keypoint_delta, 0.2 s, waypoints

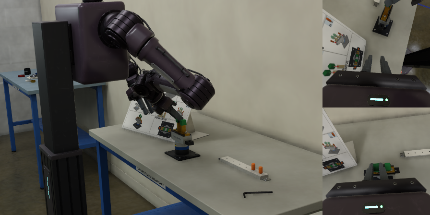R 47 467 1873, 61 72 31, 46 0 -89, 15. L -78 476 2051, 39 82 -42, -73 -1 -68, 24. Base. Camera 621, -1 22 98, 100 5 0

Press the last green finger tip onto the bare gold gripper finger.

R501508500506501487492501514 L500500500501500501501500501 B500500500
